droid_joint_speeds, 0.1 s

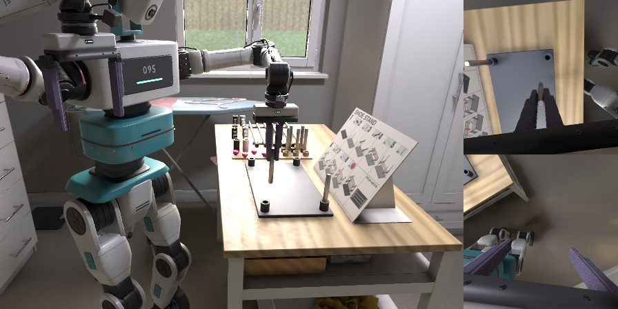R joints 139 70 -94 129 131 -111 66, 260 -280 366, 0 0 -100, 0 -100 0, 128. L joints 101 44 -102 103 97 -84 8, 458 204 163, -1 1 -100, -76 -64 0, 14. Torso joints 388. Base. Camera 874 -697 553, -50 79 -36, 84 54 2

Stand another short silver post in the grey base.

[0.00, 0.00, 0.00, -0.01, 0.01, -0.01, 0.00, 0.00, -0.03, -0.65, -0.03, -0.42, 0.08, 0.09, 0.21, 1.00, -0.003, 0.000, 0.000, 0.00]
